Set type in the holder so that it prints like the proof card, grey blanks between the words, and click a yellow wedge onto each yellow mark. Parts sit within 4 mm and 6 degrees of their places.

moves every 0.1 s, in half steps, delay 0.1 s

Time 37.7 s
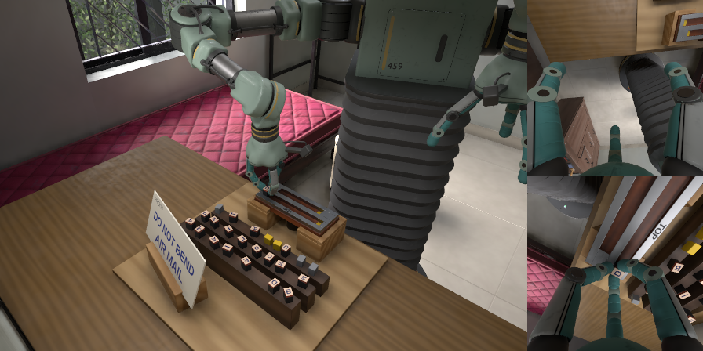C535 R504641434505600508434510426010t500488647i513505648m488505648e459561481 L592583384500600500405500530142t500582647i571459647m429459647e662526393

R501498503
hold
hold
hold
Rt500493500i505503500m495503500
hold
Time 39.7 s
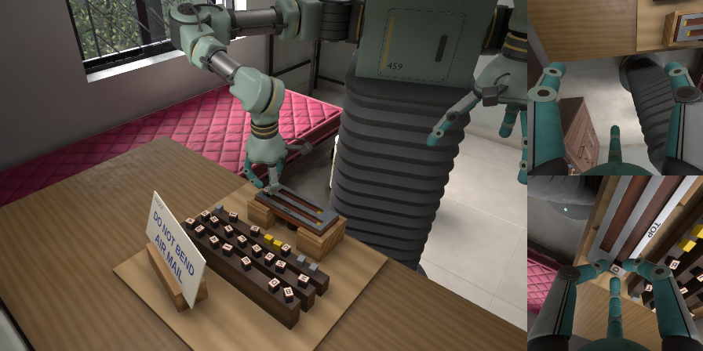C535 R504638432507599508429510430024t500481647i518510647m482510647e459560482 L592583384500600500405500530142t500582647i571459647m429459647e662526393

R489494413505604489500
R487496403502610490500
R489498399500612489500
R489498398498612490500
R489500399496610489500e518526464
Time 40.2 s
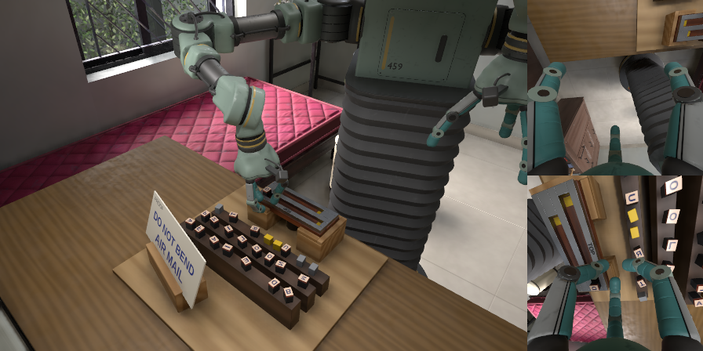C535 R501637413518598501402518499024t500481647i518510647m482510647e461564475 L592583384500600500405500530142t500582647i571459647m429459647e662526393

R490502407493604491500e518522464 Le496510498
R492504416492596492500
R496508433493580495500
R497506451495564496500
R499510471496538498500
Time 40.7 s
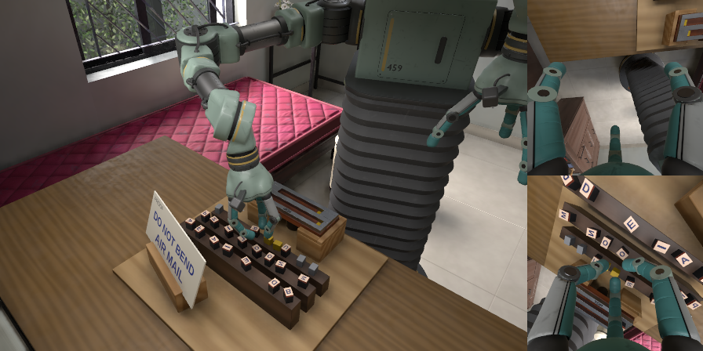C535 R499639392519597483430526566024t500481647i518510647m482510647e464569468 L592583384500600500405500530142t500582647i571459647m429459647e662527393

R500516489498518499500
R501512498
hold
hold
hold
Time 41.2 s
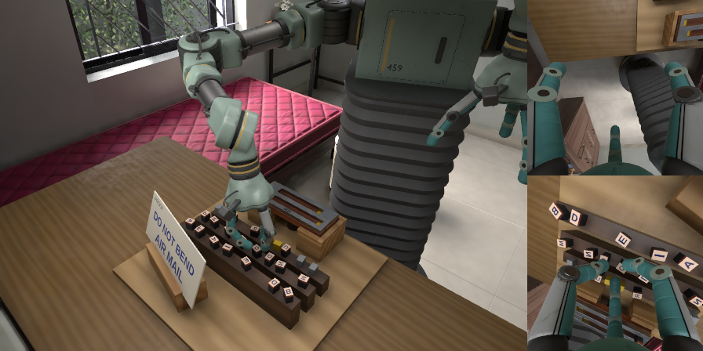C535 R498641388517596478442527577024t500481647i518510647m482510647e465572467 L592583384500600500405500530142t500582647i571459647m429459647e662527393

Rt500505500
hold
hold
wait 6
R503506503500502500500
R503516503500504500500
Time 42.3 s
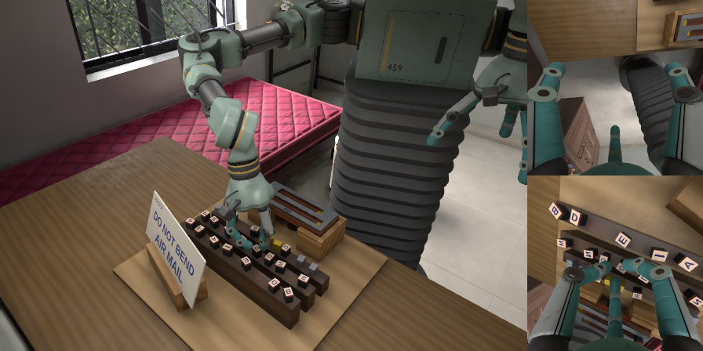C535 R498641388517596478442527577021t500486647i518510647m482510647e465572467 L592583384500600500405500530142t500582647i571459647m429459647e662527393

R503522503
R502522501
R502516501
R502512501
hold
